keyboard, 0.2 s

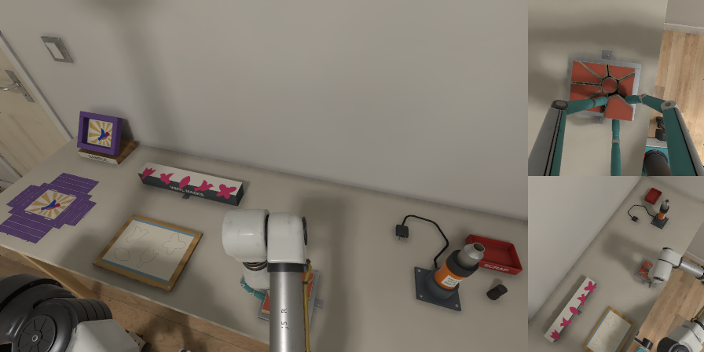R -1 679 246, 15 99 -2, -65 8 -76, 41, tips 0 -25 199, 23 13 199, -25 14 199. Base. Camera 721, -3 71 70, 100 4 0

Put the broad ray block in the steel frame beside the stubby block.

> d3 f2 w1 x15
